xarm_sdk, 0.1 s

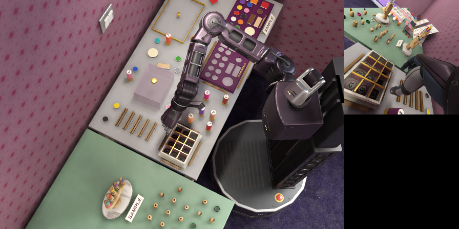R 485 -11 120, 4 4 -100, 62 78 5, 35, tips 13 7 105, 13 71 106, 5 37 62, -8 34 55, -18 32 50. Base. Camera 540 567 1801, -3 -35 -94, -100 5 2
arm.set_servo_cartesian([484.8, -11.0, 120.4, 177.0, 0.4, 141.8])
arm.set_gripper_position(365)
arm.move_thumb(12.8, 6.6, 104.8)
arm.move_index(12.9, 70.8, 105.6)
arm.move_middle(5.2, 36.7, 62.5)
arm.move_ring(-8.3, 33.8, 55.3)
arm.move_little(-18.1, 32.4, 49.7)
base.move(0.0, 0.0, 0.0)

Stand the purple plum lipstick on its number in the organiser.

arm.set_servo_cartesian([496.7, -62.0, 119.4, 179.0, 0.4, 134.5])
arm.set_gripper_position(323)
arm.move_thumb(12.8, 11.7, 104.8)
arm.move_index(12.9, 66.8, 105.2)
arm.move_middle(5.2, 36.8, 62.5)
arm.move_ring(-8.3, 33.7, 54.9)
arm.move_little(-17.6, 32.4, 48.9)
base.move(0.1, 0.0, 0.0)
